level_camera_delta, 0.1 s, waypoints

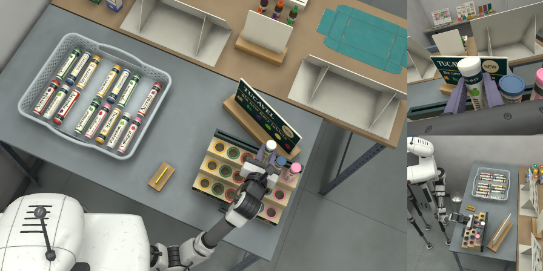R 306 1387 504, 38 30 87, 92 0 -40, 28. Base. Camera 2494, 7 93 37, 100 -7 0

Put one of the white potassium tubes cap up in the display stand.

R499501498503500499472 B500500500
